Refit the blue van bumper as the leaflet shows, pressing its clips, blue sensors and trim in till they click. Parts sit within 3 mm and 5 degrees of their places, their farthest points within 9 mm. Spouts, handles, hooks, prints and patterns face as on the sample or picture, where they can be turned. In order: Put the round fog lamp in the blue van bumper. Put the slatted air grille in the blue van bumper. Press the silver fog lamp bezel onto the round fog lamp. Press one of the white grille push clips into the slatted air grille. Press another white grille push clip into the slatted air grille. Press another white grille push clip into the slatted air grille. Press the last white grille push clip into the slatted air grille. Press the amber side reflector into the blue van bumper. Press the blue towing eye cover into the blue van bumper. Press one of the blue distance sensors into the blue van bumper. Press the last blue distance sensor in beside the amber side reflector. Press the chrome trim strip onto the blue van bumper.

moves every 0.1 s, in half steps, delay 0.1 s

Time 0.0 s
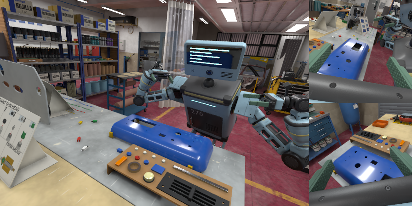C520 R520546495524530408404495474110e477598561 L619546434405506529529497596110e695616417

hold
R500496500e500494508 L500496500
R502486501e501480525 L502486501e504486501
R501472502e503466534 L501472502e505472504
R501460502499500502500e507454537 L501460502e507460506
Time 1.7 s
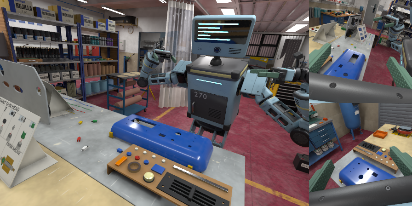C520 R521512496524529407404493473110e482562579 L620513435405505529529499596110e698583421

R499466498e518460524 L499466498501498498500e506460516
R497476495501500498500e522466525 L497476497e505466520
R495488495e522476525 L495488495502500499500e506478522
R493502494502502499500e512488518 L494500492503500497500e507490514
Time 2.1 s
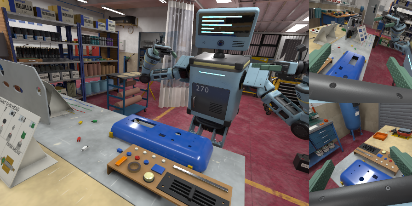C520 R521505495524529407404493473110e487552585 L619506435405505529529498596110e700575426

Re502496507 L495504495e505496504
hold
R501494502500500500500
hold
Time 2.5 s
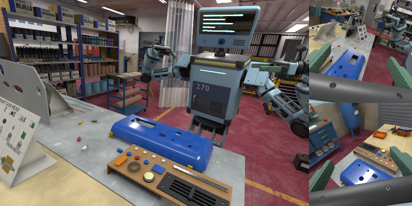C520 R520507494523530407404494474110e487552586 L619507434405507529529497596110e700574426

hold
B500498501
B501494501
B502490502
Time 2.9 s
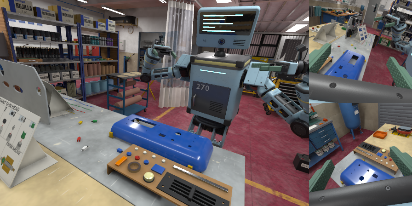C520 R520506494524530408404495474110e487552586 L619507434404506529529497596110e700574426

B503487504
B503483505
B504480505
B505477506
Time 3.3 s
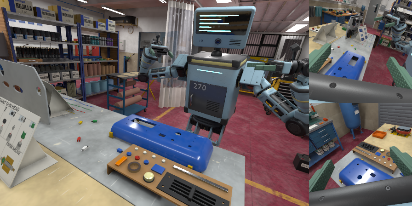C520 R515506496525530408404495473110e482552588 L614507437404506528528497596110e696574430

B505474507
B506471508
B506469508
B507466509
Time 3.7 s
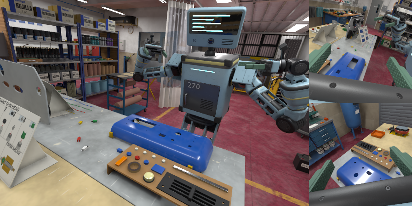C520 R505506500527530408405495470110e470552590 L606507443404506526526497597110e688574437

B507465509
B508463510
B508462510
B508461511
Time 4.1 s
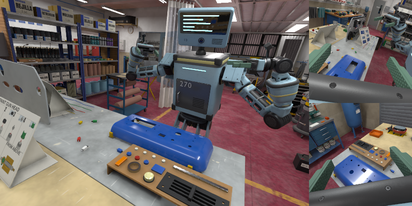C520 R492506504529530409405495468110e455552593 L594507450403506523523497597110e677574446

B507462510
B507462510
B508462510
B508462511
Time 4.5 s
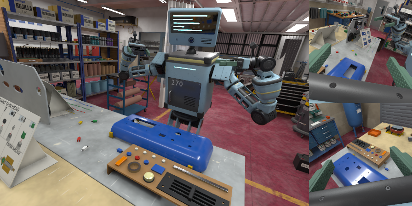C520 R478506508532530410407495465110e438552596 L581507457402506520520497598110e665574456

B508463510
B507465509
B506467509
B506469509
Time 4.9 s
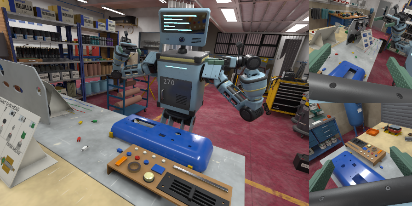C520 R464506512535530411408495462110e422552598 L569507464402507517517497599110e653574465

B506471508
B505474506
B505477506
B504480505
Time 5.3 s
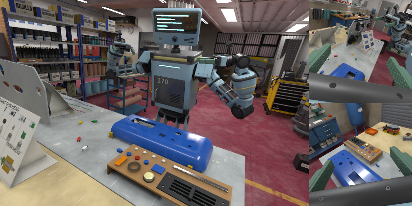C520 R452506514537530412409495460110e406552600 L559507469401507515514497599110e641574473

B503484504
B502488503
B502491503
B501495502
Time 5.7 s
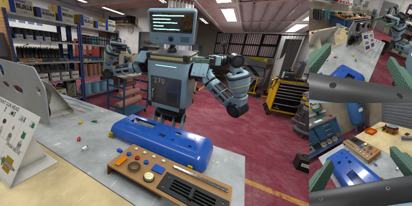C520 R448506515538530412409495459110e401552600 L554507471401507514513497599110e637574475

hold
hold
hold
hold
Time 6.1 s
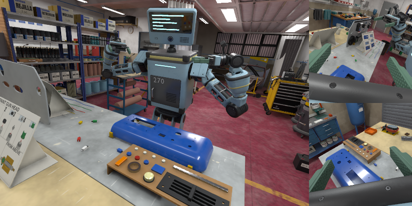C520 R448506515538530413409495459110e400552600 L555507471401506513513497599110e636574476

L495496503499502502500
L493492504499506504500
L492486506500510508500e497496495
L490480508499512512500e497496495
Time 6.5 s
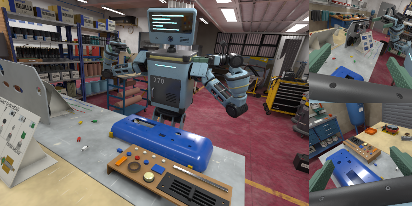C520 R447506515538530412409495459110e400552600 L553506472401505516516498599110e635574475

L487476511500514515500e494494492
L482470512500518516500e491494487
L481466509501518521500e489492487
L481460507502518523500e487492486
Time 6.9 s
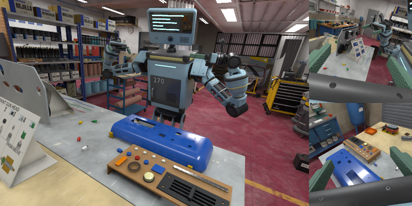C520 R447506515538530412409495459110e400552600 L550500474404494528528501596110e634573474

L481458503505518526500e486492484
L478454496507518529500e486490482
L476452487511514530500e484488481
L474448481513510528500e484486481
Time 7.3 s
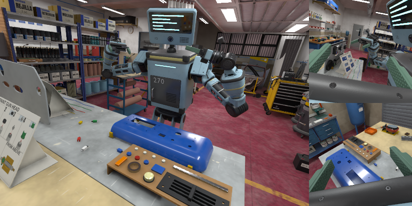C520 R447506515538530413409495459110e400552600 L546490474412474540540504591110e632571470

L469454469517506528500e484486483
L465458455521502529500e484486481
L460464441524496525500e484484481
L451474429528490520500e484482481
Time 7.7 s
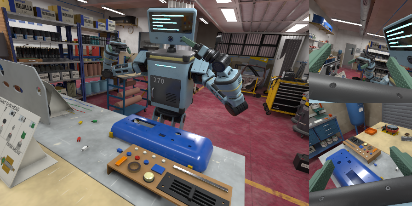C520 R447506515538530413409495459110e400552600 L537480465422449536543499590110e627566465

L445484421529484514500e484480481
L435504410531478508500e484480483
L431522403531474500500e486478484
L428538398529470493500e488476484
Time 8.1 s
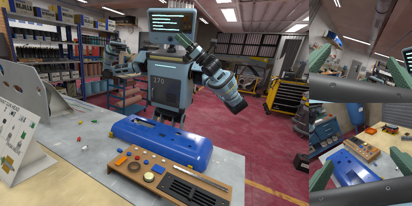C520 R447506515538530412409495459110e400552600 L526479449423438516532484593110e624563462

L426560393529466485500e488476484
L427578393527462476500
L435596397525462468500
L442612401523462463500e493474488
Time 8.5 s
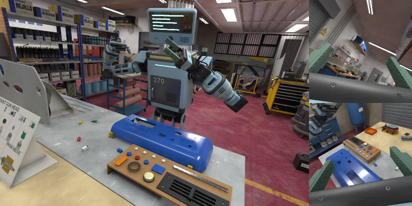C520 R447506515538530412409495459110e400552600 L510492426415449484505462592110e621558458

L452626408520462456500e491476489
L464638418518466451500e492476490
L481640426514470448500e494474490
L495642434513472445500e496474491
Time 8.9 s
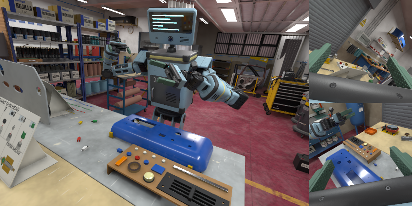C520 R447506515538530412409495459110e400552600 L499524405413487453463455581110e619552455

L509636444511476445500e496474491
L520632456511480445500e496478493
L528626464512482447500e495480495
L535612470511486451500
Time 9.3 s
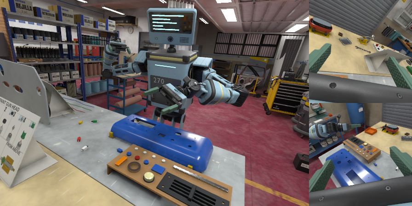C520 R447506515538530413409495459110e400552600 L502549395422521441438468572110e618548454

L542602476511488453500
L544590483510490457500
L542576489508494463500
L539562492506496469500
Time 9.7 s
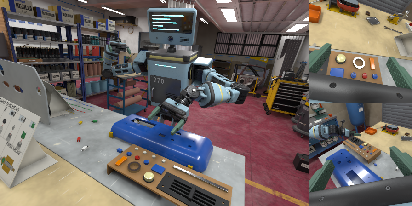C520 R447506515538530412409495459110e400552600 L511571391439549438424487564110e617545453

L536550495507496473500e499486498
L528538497506496479500e499486498
L519526497504498486500e499492498
L511516499502500492500
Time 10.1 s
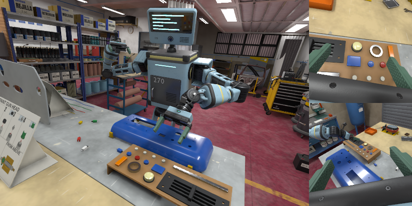C520 R447506515538530412409495459110e400552600 L518581390450562439421498562110e617543453

L506504500501500496500
hold
hold
hold
L493508494500500500496
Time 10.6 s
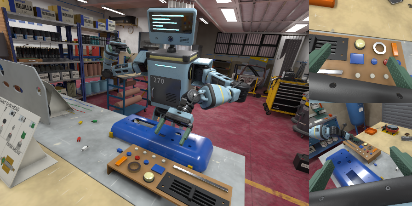C520 R447506515538530412409495459110e400552600 L519582389452563439421500562110e617542453

L487518486500500500484
L476534475
L467548462500500500485
L459560454
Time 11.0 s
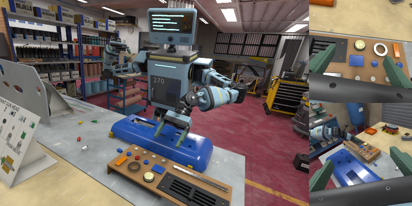C520 R447506515538530412409495459110e400552600 L516586386452563439421500562094e614544451

L455564451499500502487
L457562453
L462554458498500501496
L473538470
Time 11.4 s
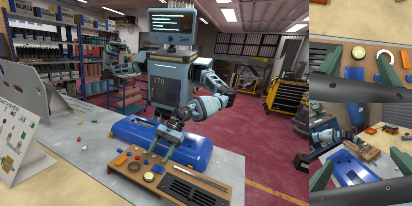C520 R447506515538530412409495459110e400552600 L507599376451563440422499562067e599550450

L484522481500500500500
L494510492
hold
hold
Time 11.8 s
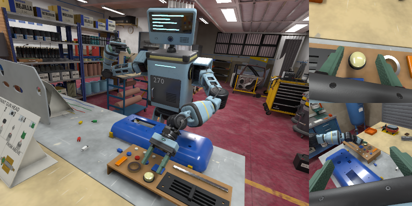C520 R447506515538530412409495459110e400552600 L502605372451563439422499562063e591553450

hold
L498508493500502500492
L493518488500502500489
L492526492
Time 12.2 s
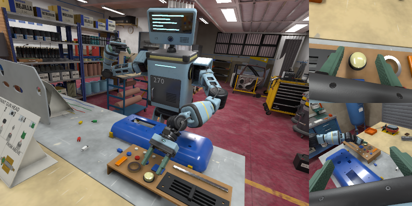C520 R447506515538530412409495459110e400552600 L502606371451563440422499563055e590553450

L495530496
L501528498
L500522500
L500512500
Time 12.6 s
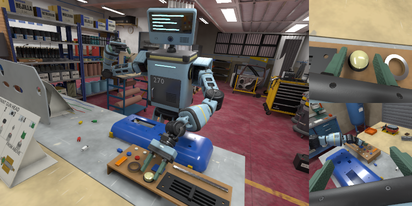C520 R447506515538530412409495459110e400552600 L501612370451563440422499563052e586556451

L499506502500500500497
L500500500
L500500500500500500460
L500500500500500500460
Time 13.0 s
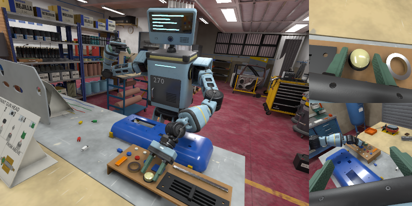C520 R447506515538530412409495459110e400552600 L501613370451563440422499563042e586557451

L500500500500500500464
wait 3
L500488500
L500474500
L500458500
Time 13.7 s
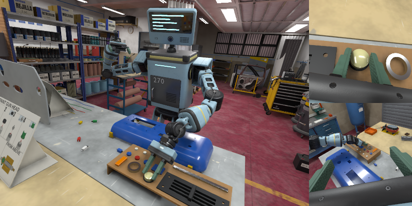C520 R447506515538530413409495459110e400552600 L501611370451563440422499563036e587555451

L501448502
L507434514500504500500
L516432531500508500500
L531456560500514500500
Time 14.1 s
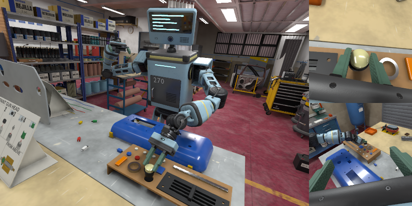C520 R447506515538530412409495459110e400552600 L502601371450563440423499564036e591551449

L543484586500518500500
L548498596500520500500
L547500596500520500500
L546502597502522501500
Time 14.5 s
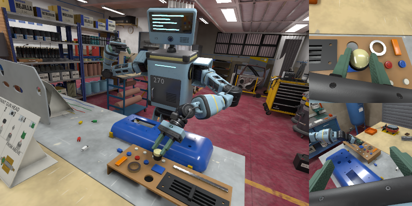C520 R447506515538530413409495459110e400552600 L510595387444562446431500572036e610548451

L547502600502522501500
L550502599500522500500
L548502598500522500500
L548502598502522501500
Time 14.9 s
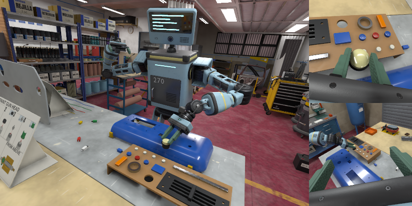C520 R447506515538530413409495459110e400552600 L522595411435562456444500583036e632545460

L548502598502522501500
L548502598500522500500
L550502599500522500500
L548502596502520501500
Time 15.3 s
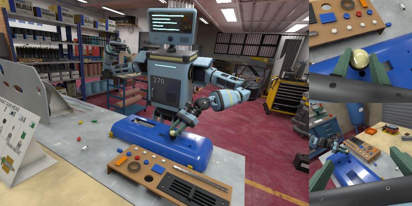C520 R447506515538530413409495459110e400552600 L531595429430562466456500590036e643542467

L542502588502518501500
L531508569500516500500
L521516545500512500500
L513520522
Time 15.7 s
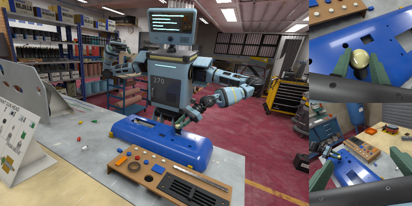C520 R447506515538530412409495459110e400552600 L540596447426562475468500595036e653537477

L506522510
L501514502
hold
hold
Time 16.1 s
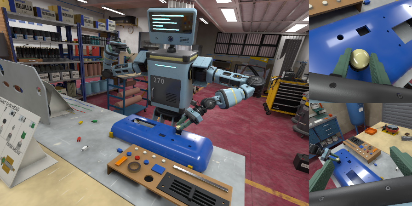C520 R447506515538530412409495459110e400552600 L542600451425562477470499596036e654538478

L498506499
L498512499
L500514500502498501500
L500514500
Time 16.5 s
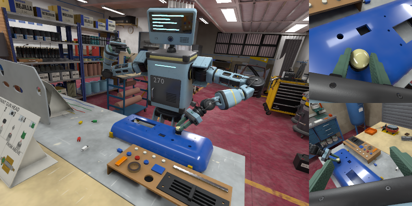C520 R447506515538530412409495459110e400552600 L542602450425562477470499595036e654538478

L500518500500500500500
L500522500
L500524500
L500522500
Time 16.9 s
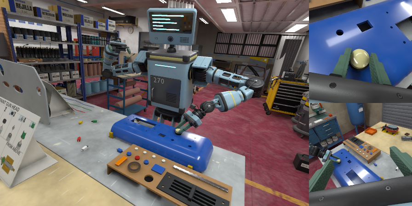C520 R447506515538530412409495459110e400552600 L542606451425562477470499595036e653540477

L500512500
L500504500
hold
hold
L500504500501500498516
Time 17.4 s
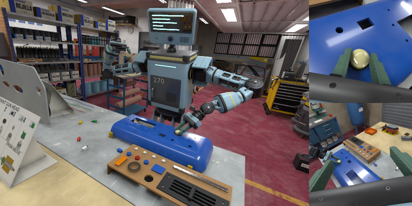C520 R447506515538530412409495459110e400552600 L542607451425562477470499595036e652541476

hold
hold
L501500498
hold
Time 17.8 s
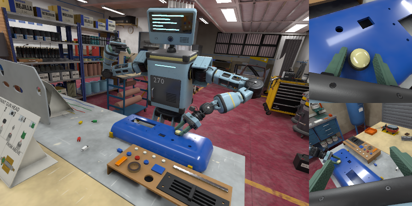C520 R447506515538530413409495459110e400552600 L542608451426563477470499595052e652541476

hold
hold
L500486500
L499470496500498500497
